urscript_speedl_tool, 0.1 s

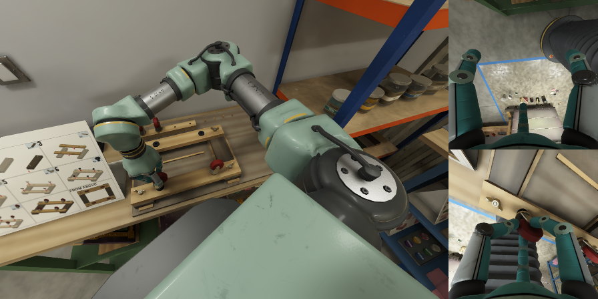R -227 482 255, 0 100 0, 96 0 27, 23, tips 0 -16 145, 19 11 146, -18 10 146. L -508 323 -105, 0 100 0, 74 0 68, 142, tips 0 82 147, 71 -41 147, -71 -41 147. Base. Head -42 52. Camera 604, 0 79 61, 100 0 0

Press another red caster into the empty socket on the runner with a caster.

speedl(in_tool([-0.016, -0.010, 0.085, 0.00, 0.00, 0.00]), a=5) # right
rq_move(241) # right
set_thumb([0.000, 0.000, 0.000]) # right
set_index([0.000, 0.000, 0.000]) # right
set_middle([0.000, 0.000, 0.000]) # right
speedl(in_tool([0.000, 0.000, 0.000, 0.00, 0.00, 0.00]), a=5) # left
rq_move(0) # left
set_thumb([0.000, 0.000, 0.000]) # left
set_index([0.000, 0.000, 0.000]) # left
set_middle([0.000, 0.000, 0.000]) # left
set_base([0.000, 0.000, 0.00])
set_head([0.00, 0.00])
